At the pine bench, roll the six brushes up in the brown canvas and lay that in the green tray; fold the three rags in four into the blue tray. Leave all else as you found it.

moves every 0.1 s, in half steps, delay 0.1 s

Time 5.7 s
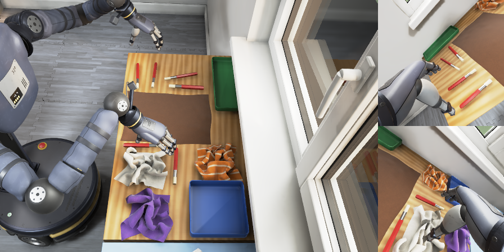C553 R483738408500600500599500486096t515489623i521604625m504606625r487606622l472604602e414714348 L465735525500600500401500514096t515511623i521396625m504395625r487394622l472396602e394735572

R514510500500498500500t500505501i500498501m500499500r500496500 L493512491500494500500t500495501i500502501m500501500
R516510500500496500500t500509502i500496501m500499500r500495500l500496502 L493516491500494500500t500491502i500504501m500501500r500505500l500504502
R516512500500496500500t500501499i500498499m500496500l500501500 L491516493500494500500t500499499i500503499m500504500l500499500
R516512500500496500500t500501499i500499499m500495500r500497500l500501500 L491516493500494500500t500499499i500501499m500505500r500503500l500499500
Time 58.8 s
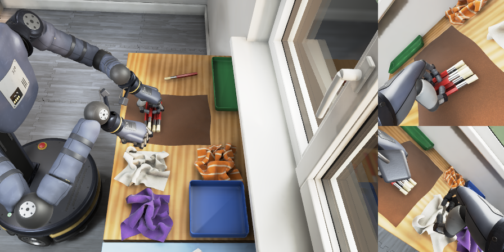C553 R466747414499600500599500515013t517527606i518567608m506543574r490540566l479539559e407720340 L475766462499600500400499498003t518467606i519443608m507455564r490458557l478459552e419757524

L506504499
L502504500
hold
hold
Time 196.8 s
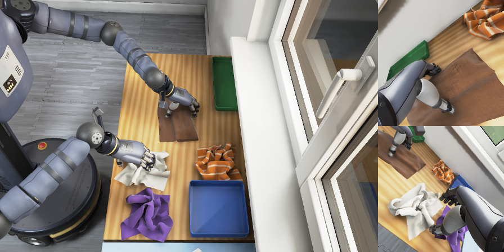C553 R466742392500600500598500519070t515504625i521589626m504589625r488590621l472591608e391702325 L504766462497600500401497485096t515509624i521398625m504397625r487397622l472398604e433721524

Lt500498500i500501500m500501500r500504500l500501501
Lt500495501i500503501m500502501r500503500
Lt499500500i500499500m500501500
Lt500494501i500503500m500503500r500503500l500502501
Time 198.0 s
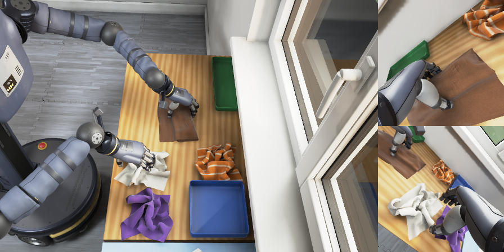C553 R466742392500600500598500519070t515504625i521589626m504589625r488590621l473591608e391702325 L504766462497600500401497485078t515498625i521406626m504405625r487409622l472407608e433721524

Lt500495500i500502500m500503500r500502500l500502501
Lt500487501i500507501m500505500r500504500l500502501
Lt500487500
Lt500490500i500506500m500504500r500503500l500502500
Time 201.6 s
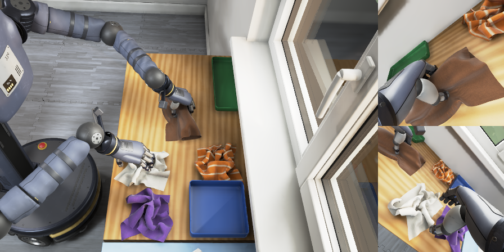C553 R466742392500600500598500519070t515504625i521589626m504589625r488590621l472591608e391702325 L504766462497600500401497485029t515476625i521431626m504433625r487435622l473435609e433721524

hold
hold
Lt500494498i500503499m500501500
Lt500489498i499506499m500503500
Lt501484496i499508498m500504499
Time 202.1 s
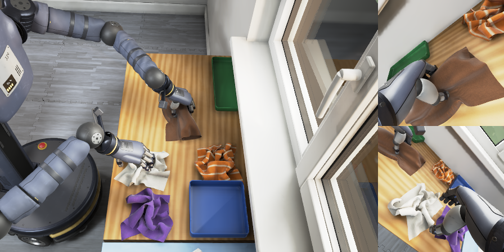C553 R466742392500600500598500519070t515504625i521589626m504589625r488590621l472591608e391702325 L504766462497600500401497485029t515476625i521431626m504433625r487435622l473436609e433721524

Lt501483496i500508498
Li500508498
hold
hold
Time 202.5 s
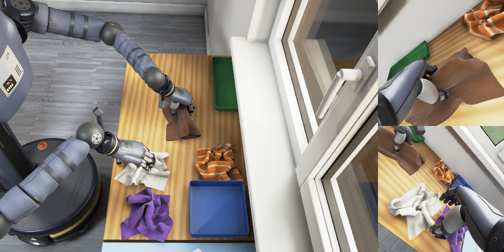C553 R466742392500600500598500519070t515504625i521589626m504589625r488590621l472591608e391702325 L504766462497600500401497485025t516473624i521432625m504434625r487436622l473436609e433721524

hold
hold
hold
hold
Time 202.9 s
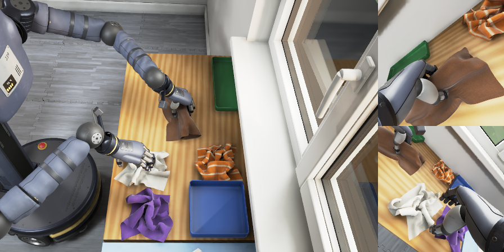C553 R466742392500600500598500519070t515504625i521589626m504589625r488590621l473591608e391702325 L504766462497600500401497485025t516473624i521432625m504434625r487436622l473436609e433721524

L500502500500500498500
L500498500
L500494500m500504499
L502490500500502498500
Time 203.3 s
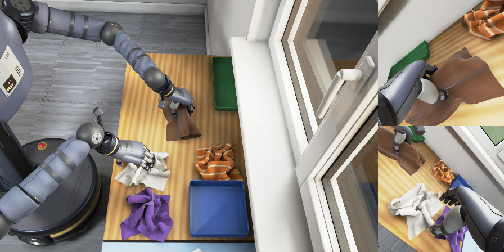C553 R466742392500600500598500519070t515504625i521589626m504589625r488590621l473591608e391702325 L504765462497600500401497485025t516472624i521432625m504434625r487436622l473436609e433721524

L502486500r501502500l500501500e503488506
L500484500500500496500i500508498
L500484500t500490497m500502499r500503500
L500484502500502498500i500506499l500502500
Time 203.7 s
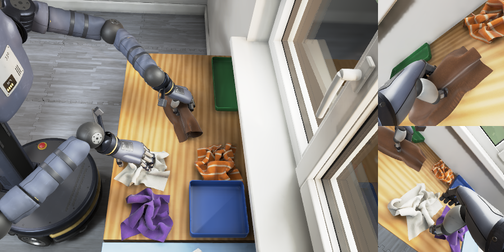C553 R466742392500600500598500519070t515504625i521589626m504589625r488590621l473591608e391701325 L504763462499600500401499485017t516467623i521435625m504437624r488437622l472436609e434719525

L504480504500504496500m500502500
L505480506501504494500
L507480507501504494500t500490497i500506499
L507480509501506494500r501503500
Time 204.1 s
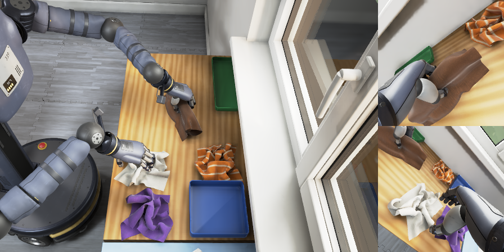C553 R466742392500600500598500519070t515504625i521589626m504589625r488590621l473591608e391701325 L505759462502600500401502487015t517467623i521436625m504438624r487438622l472437609e434718526

L509478511501506492500m500502499l500502500
L509478511501506492500
L507478511499508492500t499489497i500507498
L507480511499508492500r500502499
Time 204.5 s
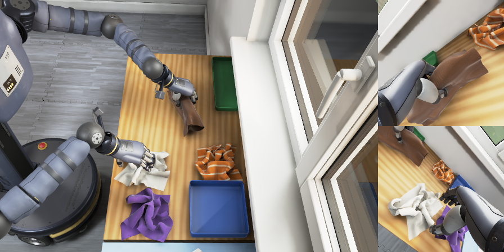C553 R466742392500600500598500519070t515504625i521589626m504589625r488590621l473591608e391701325 L507755465507600501401507492016t517467623i521435625m504438624r488439623l472438610e433716529

L509482511501506494500
L507482509501506494500
L505486506499504494500
L502490504
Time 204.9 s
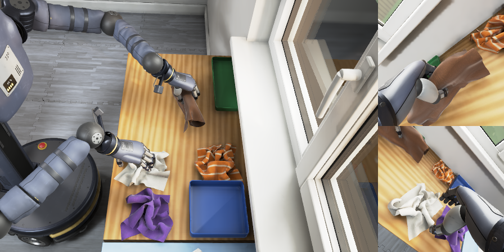C553 R466742392500600500598500519070t515504625i521589626m504589625r488590621l473591608e391701325 L509750467513599501401513497016t517468624i521436625m504438624r487439622l472438610e432715533

L502496502
hold
L500500500
hold
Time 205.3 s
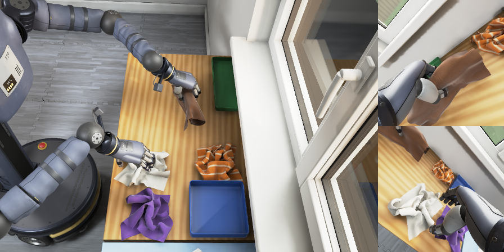C553 R466742392500600500598500519070t515504625i521589626m504589625r488590621l473591608e391701325 L510749467514599500401514498016t517468624i521436625m504438624r487439622l472438610e432715533

hold
hold
hold
hold
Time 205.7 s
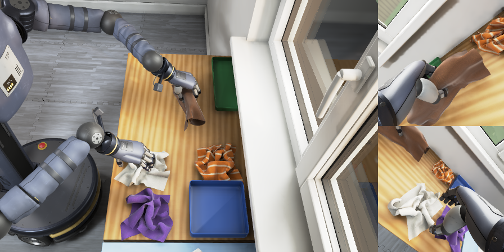C553 R466742392500600500598500519070t515504625i521589626m504589625r488590621l473591608e391701325 L510749467514599500401514498016t517468624i521436625m504438624r487439622l472438610e432715533

L505498506500502498500
L509498513500504496500
L517498524501504494500
L526496531501504492500
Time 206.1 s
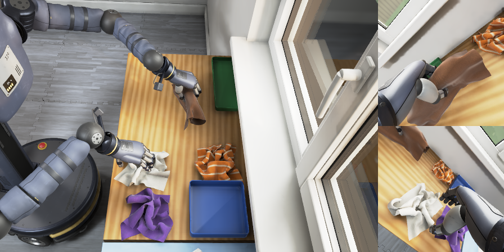C553 R466742392500600500598500519070t515504625i521589626m504589625r488590621l473591608e391701325 L511749469516599500401516499016t517468624i521436625m504439624r487439622l472438610e432715534

L530496539499506492500
L533496543499506490500e491490527
L535494544499506490500
L533494543499508490500
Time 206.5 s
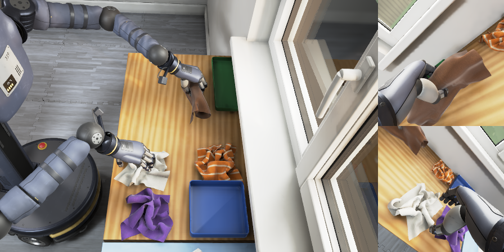C553 R466742392500600500598500519070t515504625i521589626m504589625r488590621l473591608e391702325 L518749477522598499402522503016t517468624i521436625m504439624r487439622l472438610e430714539

L533496543499508488500
L533496541499506488500
L535494542499506490500
L533496543499506490500
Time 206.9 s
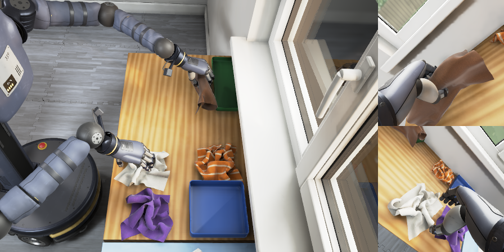C553 R466742392500600500598500519070t515504625i521589626m504589625r488590621l472591608e391702325 L526748486529596497405530508016t517468624i521436625m504439624r487439622l472438610e428713544

L533496543499506490500
L532498539499506490500
L534498534499504488500
L534500531499504488500
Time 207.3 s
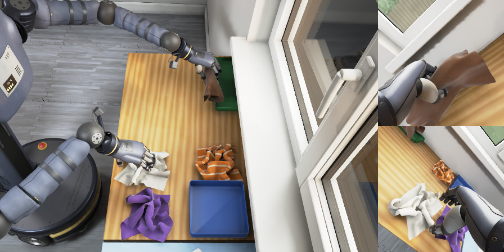C553 R466742392500600500598500519070t515504625i521589626m504589625r488590621l472591608e391702325 L534747495536593495408536513015t517468624i521436625m504439624r487439622l472438610e426712546

L531500527499504488500
L533500525499502488500
L533502525499502488500
L533502525499502488500
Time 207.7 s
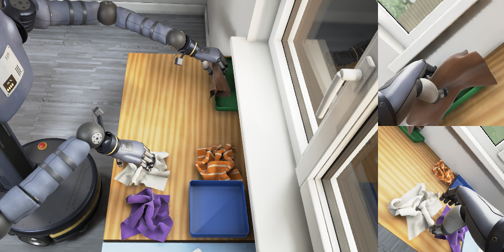C553 R466742392500600500598500519070t515504625i521589626m504589625r488590621l473591608e391702325 L541747502544590493412545515015t517468624i521436625m504439624r487439622l472438610e427713545

L531502523499502488500
L526504517497502490500
L521508512497500492500
L517510508499500494500
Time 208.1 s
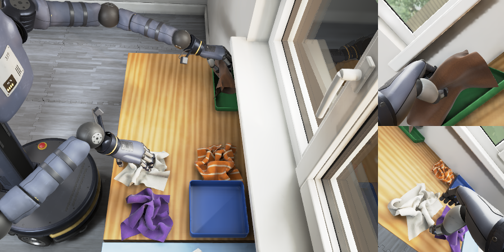C553 R466742392500600500598500519070t515504625i521589626m504589625r488590621l472591608e391702325 L548748506551586491416552515015t517468624i521436625m504439624r487439622l472438610e428713542

L514512502500500496500
L514510500500500496500
L512512499
L510512499500500498500
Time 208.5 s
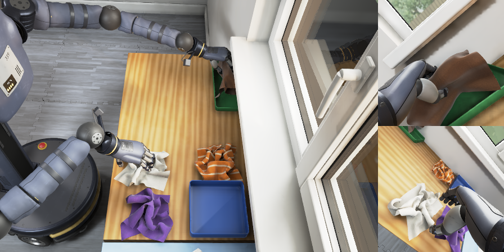C553 R466742392500600500598500519070t515504625i521589626m504589625r488590621l473591608e391702325 L552750507554584490418555515015t517468624i521436625m504439624r487439622l472438610e430714539

L508506501
L504504502500500498500
hold
hold
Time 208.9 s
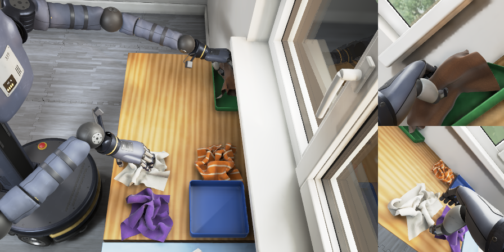C553 R466742392500600500598500519070t515504625i521589626m504589625r488590621l472591608e391702325 L554752507555583490419556515015t517468624i521436625m504439624r487439622l472438610e432714536

L500498500
hold
hold
hold
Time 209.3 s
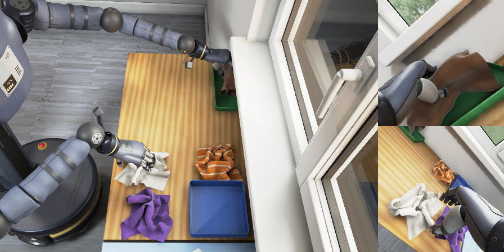C553 R466742392500600500598500519070t515504625i521589626m504589625r488590621l472591608e391702325 L554752507555583490419556515015t517468624i521436625m504439624r487439622l472438610e432714536

hold
L500500500
L500504500
L500506500500498500500
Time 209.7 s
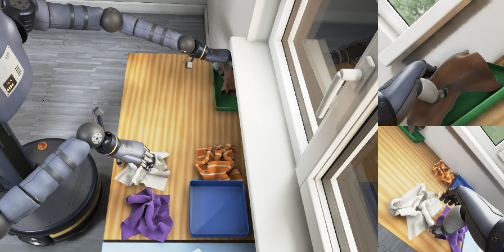C553 R466742392500600500598500519070t515504625i521589626m504589625r488590621l473591608e391702325 L554753507555583490419556515015t517468624i521436625m504439624r487439622l472438610e432714536

L498508500500496498500
L498510500
L498512500
L496508498500498500500
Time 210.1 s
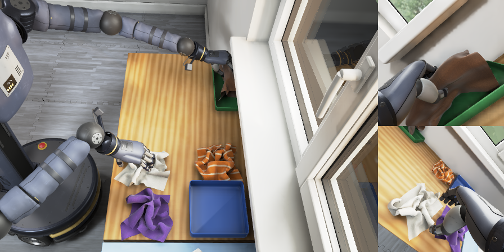C553 R466742392500600500598500519070t515504625i521589626m504589625r488590621l472591608e391702325 L554755507556582491419557513015t517468624i521436625m504439624r487439622l472438610e431717535

L492506499
L490506499
L490502501502500502500
L488502499
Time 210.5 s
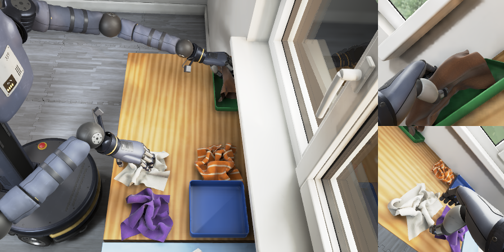C553 R466742392500600500598500519070t515504625i521589626m504589625r488590621l473591608e391702325 L552756507556582491419557513015t517468624i521436625m504439624r487439622l472438610e430719535

L488502501500500502500
L490502501
L490504501500500502500
L488504499500500504500
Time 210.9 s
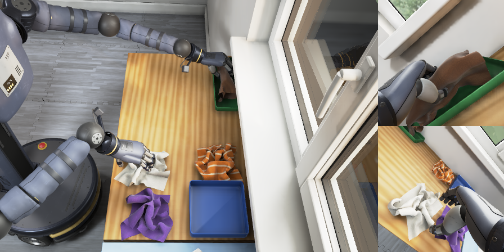C553 R466742392500600500598500519070t515504625i521589626m504589625r488590621l472591608e391702325 L550757507555583492418556513015t517468624i521436625m504439624r487439622l472438610e428721537

L488502499
L490502499
L490504499500500502500e495498511
L492502499
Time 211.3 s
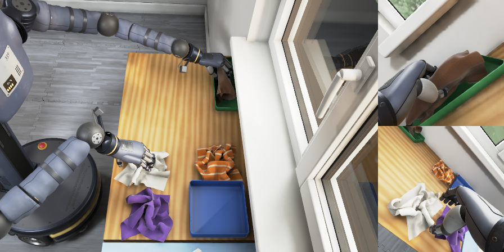C553 R466742392500600500598500519070t515504625i521589626m504589625r488590621l473591608e391702325 L548758507553584492417554513015t517468624i521436625m504439624r487439622l472438610e426722539

L494502501500500502500
L494502499
hold
hold
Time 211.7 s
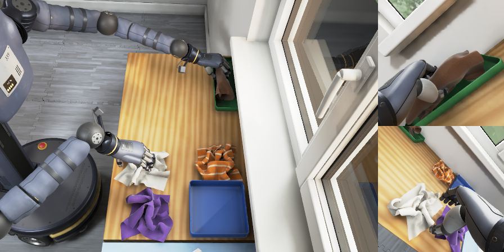C553 R466742392500600500598500519070t515504625i521589626m504589625r488590621l472591608e391702325 L546759507552585492416553513015t517467624i521436625m504439624r487439622l472438610e426721541

hold
hold
hold
hold
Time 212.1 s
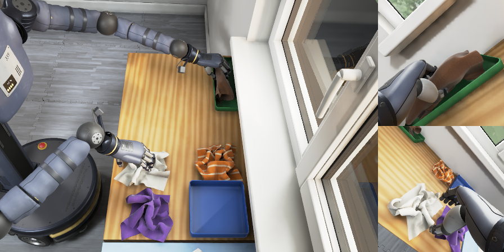C553 R466742392500600500598500519070t515504625i521589626m504589625r488590621l472591608e391702325 L546759507552585492416553513015t517467624i521436625m504439624r487439622l472438610e426721541

L502500502500500504500
L504504500501500508500
L504506498501500510500
L504508500501498512500
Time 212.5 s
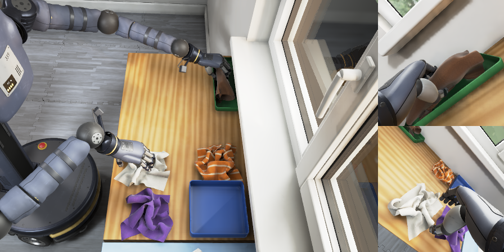C553 R466742392500600500598500519070t515504625i521589626m504589625r488590621l473591608e391702325 L547760507549587492414549514015t517467624i521436625m504439624r487439622l472438610e427720540

L506508499502498514500
L506510499502498514500
L506508499502498514500
L506510499502498514500
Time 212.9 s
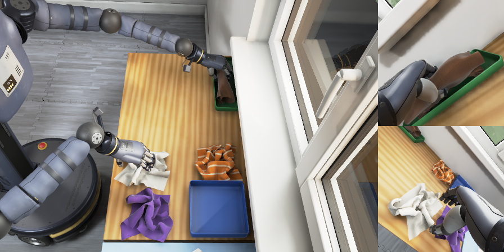C553 R466742392500600500598500519070t515504625i521589626m504589625r488590621l472591608e391702325 L548762507540591494409540513015t517467623i521436625m504439624r487439622l472438610e430716537

L508512501502498514500
L508512501504498514500
L504510500503498510500t500489497
L498500500500500498500
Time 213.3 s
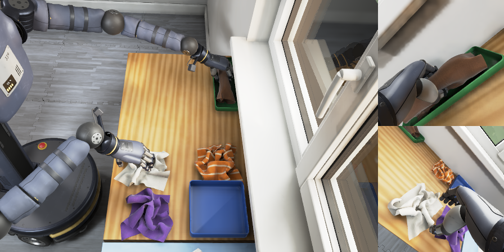C553 R466742392500600500598500519070t515504625i521589626m504589625r488590621l473591608e391702325 L549763507531595496406531512015t516466623i521436625m504438624r487439622l472438610e434713531

L496500502498500496500
hold
hold
hold
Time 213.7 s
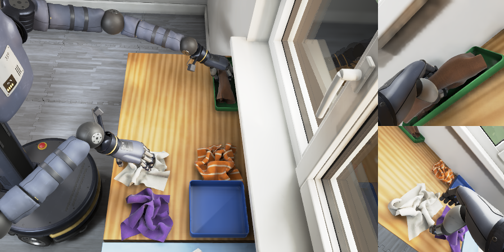C553 R466742392500600500598500519070t515504625i521589626m504589625r488590621l473591608e391702325 L548763507532595495406533512015t516466623i521436625m504438624r487439622l472438610e434713532

hold
L498502500500500502500
Lt500493498i500505499m500501500r500500499l501500500
L500502500502500502500t499501500i500501500m500498501r500496500l501496500
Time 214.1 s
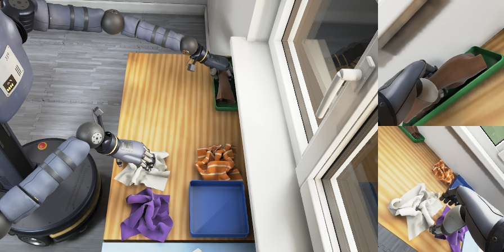C553 R466742392500600500598500519070t515504625i521589626m504589625r488590621l473591608e391702325 L548763507532595495406532512015t516466623i521436625m504438624r487439622l472438610e434713532

L502502500t499506501i500498501m500496501r500494500l500493500
Lt499509501i500496500m500494501r500493500l500492499
L502500500t499509501i500496500
L502498502i500497500m500497500r500497500l500497500
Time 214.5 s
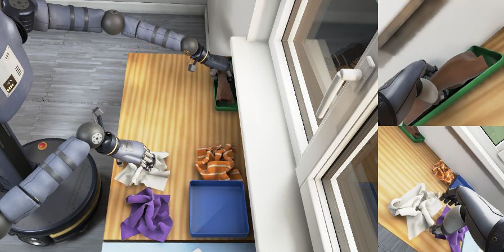C553 R466742392500600500598500519070t515504625i521589626m504589625r488590621l473591608e391702325 L549763507531595496406531512025t515473624i521433625m504433625r487433622l472430609e434713531

L504498502i500497500m500497500r500497500l500497500
Lt500502500i500497500m500497500r500496500l500497500
Lm500497500l500497500
L502498500t500503500i500497500m500497500r500497500l500497500
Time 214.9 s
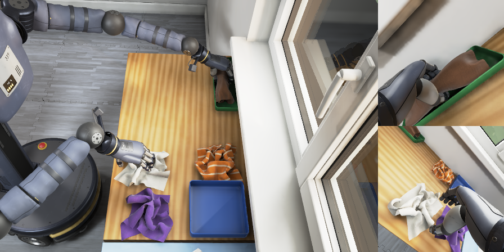C553 R466742392500600500598500519070t515504625i521589626m504589625r488590621l473591608e391702325 L549763507531595496406531512034t515477625i521429625m504429625r487428622l473427609e435712530

L504498500t500503500m500497500r500498500l500497500
L502498500t500504500i500497500m500497500r500497500l500497500
L500494500m500497500l500497500
L498492500t500504500i500497500m500497500r500497500l500497500
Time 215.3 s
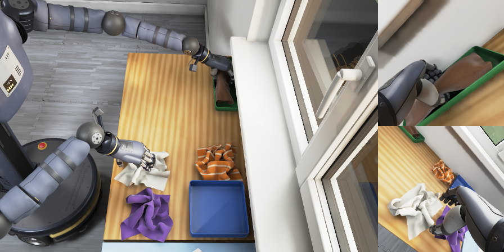C553 R466742392500600500598500519070t515504625i521589626m504589625r488590621l472591608e391702325 L550763507531595496406531512040t515481625i521426625m504426625r487425622l473423609e435712529

L498490500500500498500i500497500r500497500
L498490500t500503500i500497500m500497500r500497500l500497500
L496490500500500498500i500497500r500497500
L496488500t500502500m500497500l500497500
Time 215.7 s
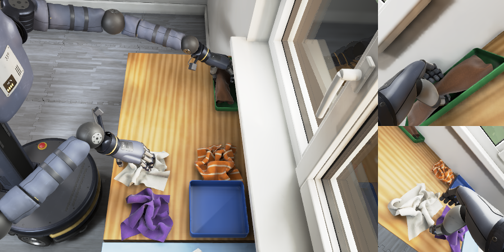C553 R466742392500600500598500519070t515504625i521589626m504589625r488590621l473591608e391702325 L549761507532595496406532512048t515485625i521422625m504422626r487422622l473419609e434712531

L496486498500498498500
L494482499i500498500r500498500
L492480501500500498500t500501500i500499500r500499500
L492480501500500496500i500498500m500499500r500498500l500499500
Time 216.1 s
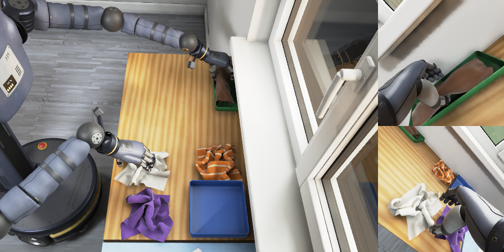C553 R466742392500600500598500519070t515504625i521589626m504589625r488590621l473591608e391702325 L548757507534594497407534511052t515486625i521420625m504420626r487419622l473417609e433711534

L494480499500498496500i500499500r500499500
L492480499t500501500i500499500m500499500r500499500l500499500
L488478497500498498500
L482476498t500502500i500499500m500499500r500499500l500499500
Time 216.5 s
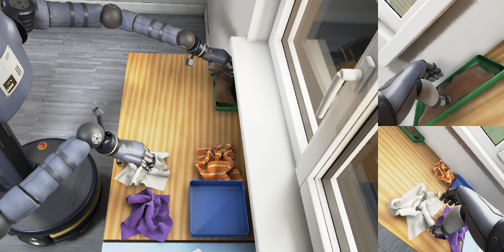C553 R466742392500600500598500519070t515504625i521589626m504589625r488590621l473591608e391702325 L547753507536593497407536510053t515487625i521419625m504419626r487418622l473416609e432711538

L475474495500498500500
L471474495500496502500i500498500m500498500r500498500l500499500
L463476492501494506500l500499500
L455476489501492510500t500502500i500498500m500498500r500498500l500498500
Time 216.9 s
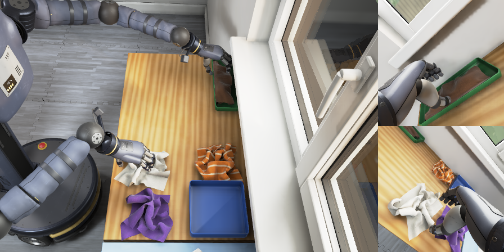C553 R466742392500600500598500519070t515504625i521589626m504589625r488590621l472591608e391702325 L541747506535594498407535508056t515489625i521418625m504418625r487417622l473415609e429710543

L448478488499490512500e489484525
L448480488500488514500
L459486490501490512500
L471490493501494508500
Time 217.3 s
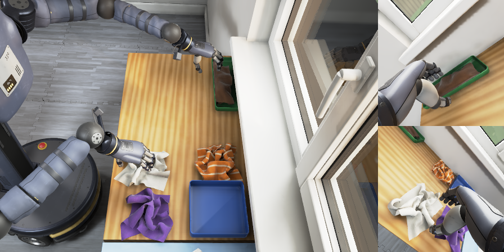C553 R466742392500600500598500519070t515504625i521589626m504589625r488590621l473591608e391702325 L530743503527596501404527500059t514490625i521416625m504416625r487416622l473413609e426708549

hold
L496498498
hold
hold
L489500493500502502500
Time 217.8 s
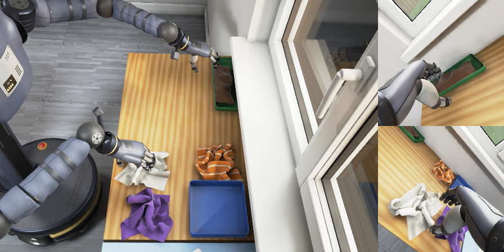C553 R466742392500600500598500519070t515504625i521589626m504589625r488590621l473591608e391702325 L527742503525597501403525498059t514490625i521416625m504416625r487416622l473413609e426707550

L476500487i500499500m500499500r500499500
L455498477498502504500
L434496469499504506500t501501500m500499500l500499500
L421494462501506508500
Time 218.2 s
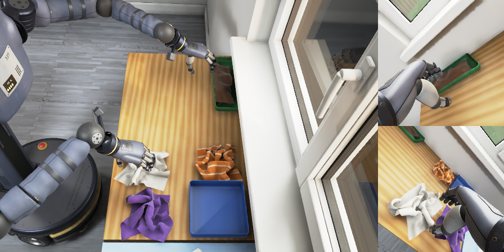C553 R466742392500600500598500519070t515504625i521589626m504589625r488590621l472591608e391702325 L521742500523597501403523500060t514490625i521416625m504416625r487415622l473413609e424707552

L417494459501506508500t500501500i500499500m500499500r500499500
L415496457499506508500e490492515
L415496455499506510500t500501500
L415496457499506510500
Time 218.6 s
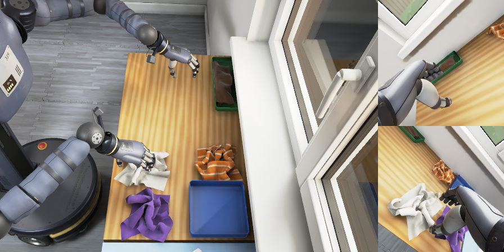C553 R466742392500600500598500519070t515504625i521589626m504589625r488590621l473591608e391702325 L503741491518598500402518504062t515491625i521415625m504415625r487414622l473412609e421707556

L415496457501506510500t500501500m500499500r500499500l500499500
L415496457501506510500
L415494455501506508500t500501500i500499500
L415496455501506508500
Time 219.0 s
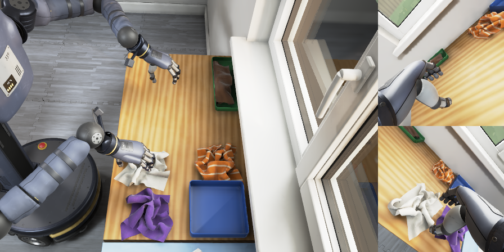C553 R466742392500600500598500519070t515504625i521589626m504589625r488590621l473591608e391702325 L484740481512599499401512508063t515492625i521415625m504414625r487413622l473411609e420707557

L415496455501506510500t500501500m500499500e514498484
L415496457501506510500
L417494457501506510500i500499500r500499500l500499500
L421496458501506508500
